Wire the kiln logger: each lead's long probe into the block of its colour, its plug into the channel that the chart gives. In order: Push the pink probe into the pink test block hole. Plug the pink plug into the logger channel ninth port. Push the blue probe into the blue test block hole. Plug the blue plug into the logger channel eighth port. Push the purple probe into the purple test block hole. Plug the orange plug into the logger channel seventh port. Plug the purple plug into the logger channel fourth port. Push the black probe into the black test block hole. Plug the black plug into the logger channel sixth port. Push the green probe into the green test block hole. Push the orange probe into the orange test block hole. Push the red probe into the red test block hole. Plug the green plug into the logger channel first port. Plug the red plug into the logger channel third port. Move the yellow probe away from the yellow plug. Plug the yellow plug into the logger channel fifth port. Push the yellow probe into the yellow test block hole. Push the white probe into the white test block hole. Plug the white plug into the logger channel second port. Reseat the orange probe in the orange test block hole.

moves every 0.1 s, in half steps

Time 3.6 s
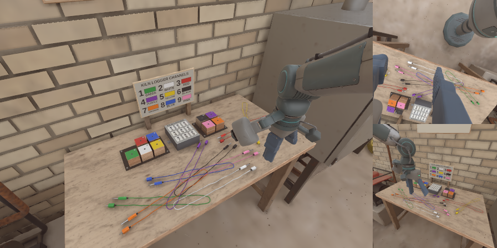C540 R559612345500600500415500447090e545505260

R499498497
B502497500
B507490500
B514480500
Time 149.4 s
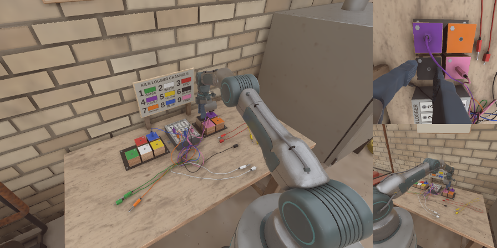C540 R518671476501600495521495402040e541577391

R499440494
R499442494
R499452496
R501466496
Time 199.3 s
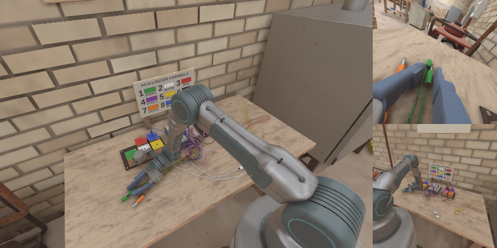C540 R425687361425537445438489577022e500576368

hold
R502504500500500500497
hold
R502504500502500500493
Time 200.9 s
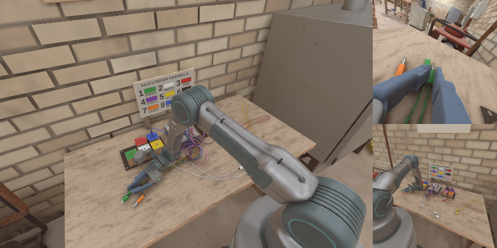C540 R425688361425536444437489577011e500577368

hold
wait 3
R502498500
R502494500
R500484504502500498500
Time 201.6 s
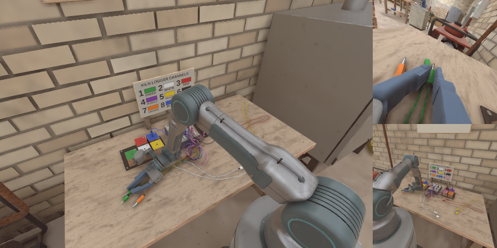C540 R425687361425537445437489577011e500577368

R501474506500496498500
R501468510501490496500
R502468512501486494500
R499468516502482489500
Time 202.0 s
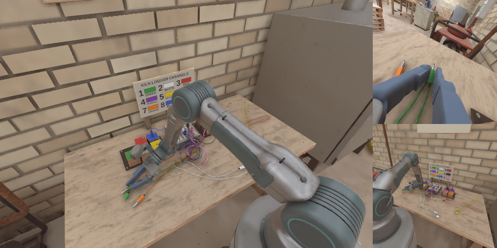C540 R425682363431540440432491572011e501573368

R500468518503478485500
R499468523507476481500
R500468526512476478500
R498468528518478473500
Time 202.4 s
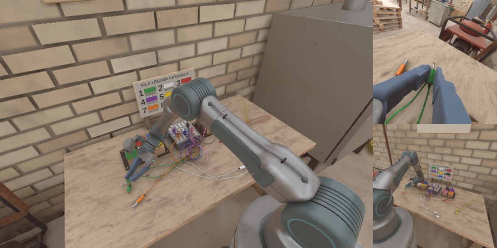C540 R425676368446550433421497561011e501570367

R498466532521478469500
R498468534526480466500
R499470537529484465500
R498470538533490464500
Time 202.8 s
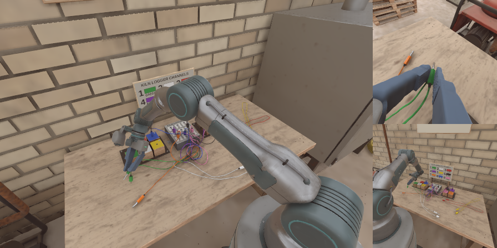C540 R424670376472574439413508549011e498566362

R498470541536492461500
R498472541540496463500
R498474544542500463500
R497474545546504465500
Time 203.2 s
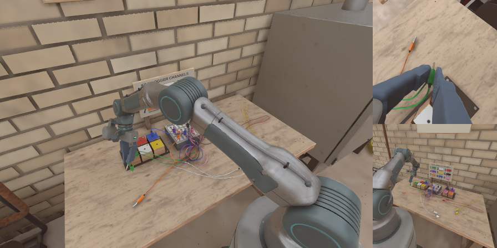C540 R422664385496593462416517552011e494564356

R497476545547508466500
R498476545550510470500
R497478547552512473500
R496478545550514476500
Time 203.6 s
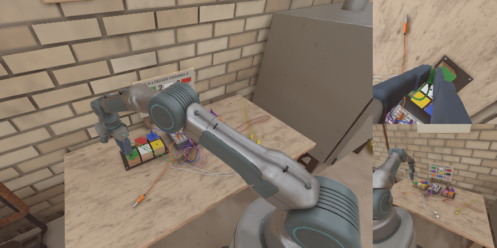C540 R421660395514599496425514564011e488565349

R496484541548514479500
R495490537543512485500
R496492531537512490500
R498498527527508493500
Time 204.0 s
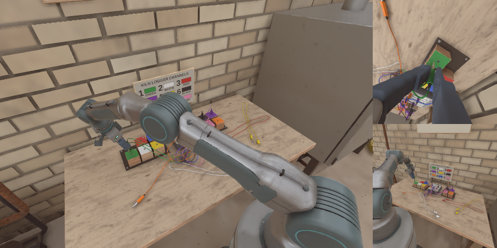C540 R419658403525594522432501573011e483569344

R499504521517504497500
R500506514507502498500
R500504506
hold
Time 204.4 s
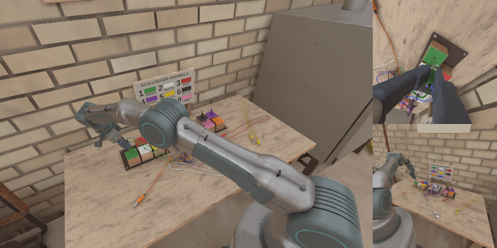C540 R418659406526593526433498574011e482574343

hold
hold
hold
hold
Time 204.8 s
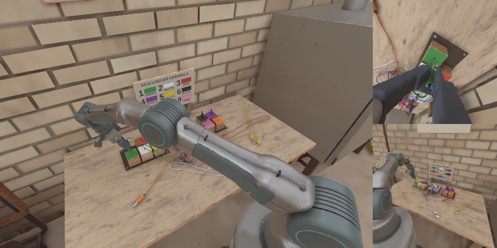C540 R418659406526593526433498574011e482574343

hold
hold
R506496500
hold
hold
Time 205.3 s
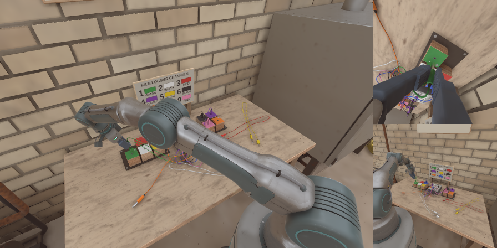C540 R418659406526593526433499574011e482574344

hold
R506494497
R506490497
R505486491496498502500
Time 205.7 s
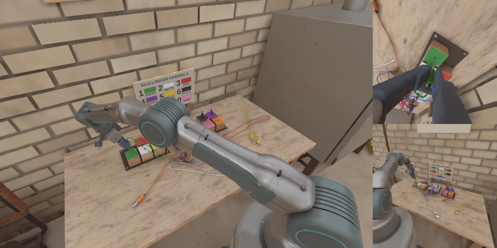C540 R419658405526593526433499574011e482573343

R505486488492498503500
R507490487487496505500
R507496484483494506500
R505498483480494509500
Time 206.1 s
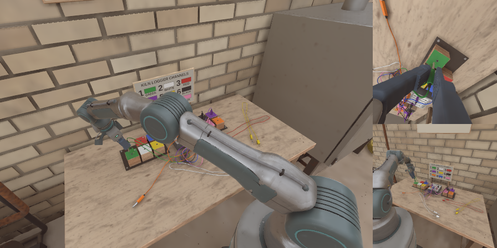C540 R419657403523595519431503572011e484569344

R505498483477494509500
R506500480475492511500
R506502477473492512500
R508504473471492513500
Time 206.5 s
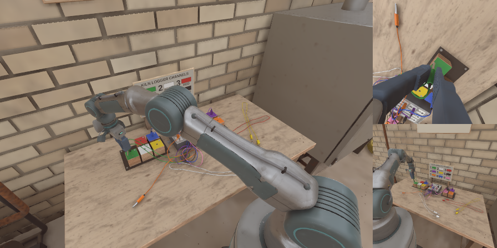C540 R419658399514599501426510566011e487567347

R508506471468492516500
R507506469465490518500
R508508466463490522500
R507512462461492525500
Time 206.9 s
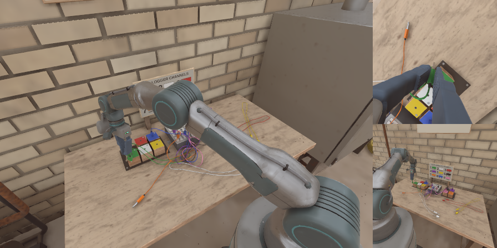C540 R420661392502597477420515558011e491565352

R507516458459492529500
R509516457458494534500
R508518455459498535500
R507518457461502538500
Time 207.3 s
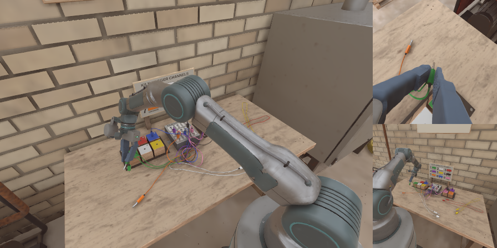C540 R421665383481585451415511551011e496564358

R507520457462504539500
R508520457464510539500
R507522458468514538500
R507524458472518537500
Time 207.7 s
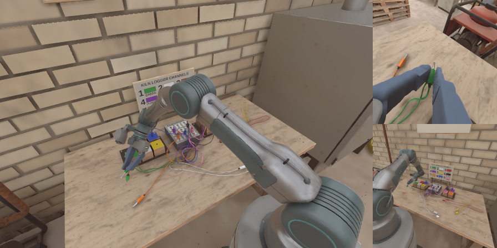C540 R422670375456563436417500556011e500566364

R507526461476522536500
R508528464480524532500
R506530466485526527500
R506534471490526521500
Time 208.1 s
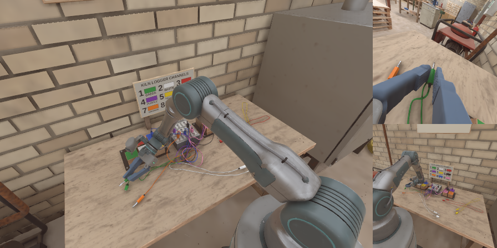C540 R423676368434543439429491570011e502569367

R505532474493524516500
R505528482497516509500
R505526487499508504500
R505518493500504502500
